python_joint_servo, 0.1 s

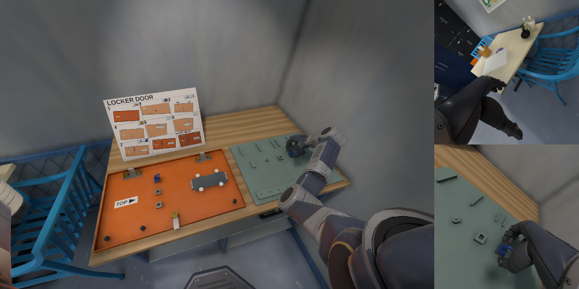R joints 26 44 27 55 11 -73 -56, 567 -490 36, 0 0 -100, 100 8 0, 34, tips 15 23 124, 24 71 125, 6 72 125, -10 40 66, -22 39 60. L joints 41 82 84 113 -48 -96 -83, 110 604 223, 0 0 -100, -43 -90 0, 96, tips 15 12 123, 21 -106 124, 4 -106 125, -13 -107 122, -28 -104 102. Torso joints 606. Base. Camera 112 -15 667, 67 -13 -73, -19 -98 0
right.servo_j([0.457, 0.771, 0.478, 0.954, 0.199, -1.277, -0.975])
right.gripper.move(0.034)
right.move_thumb(0.015, 0.023, 0.124)
right.move_index(0.024, 0.071, 0.125)
right.move_middle(0.006, 0.072, 0.125)
right.move_ring(-0.010, 0.040, 0.066)
right.move_little(-0.022, 0.039, 0.060)
left.servo_j([0.712, 1.430, 1.461, 1.967, -0.831, -1.672, -1.450])
left.gripper.move(0.096)
left.move_thumb(0.015, 0.012, 0.123)
left.move_index(0.021, -0.106, 0.124)
left.move_middle(0.004, -0.106, 0.125)
left.move_ring(-0.013, -0.107, 0.122)
left.move_little(-0.028, -0.104, 0.102)
torso.move(0.606)
base.move(0.000, 0.000, 0.000)

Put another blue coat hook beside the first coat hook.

right.servo_j([0.458, 0.768, 0.478, 0.946, 0.200, -1.265, -0.980])
right.move_little(-0.021, 0.039, 0.059)
